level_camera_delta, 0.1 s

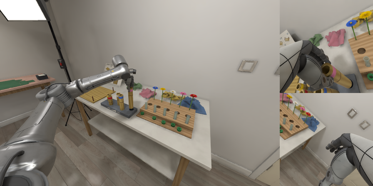R 484 149 107, 0 100 0, 36 0 93, 104, tips 9 -10 133, 25 112 135, 7 113 135, -11 113 131. L -74 296 655, 0 100 0, -22 0 -98, 30, tips 15 -27 134, 26 -73 135, 7 -73 135, -11 -47 60. Base. Head 21 27. Camera 519, 0 45 89, 100 0 0

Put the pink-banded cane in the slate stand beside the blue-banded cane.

R500500500500500500500 L501509500500500500486t500482495i499510497m500509497r500500500 B500500500
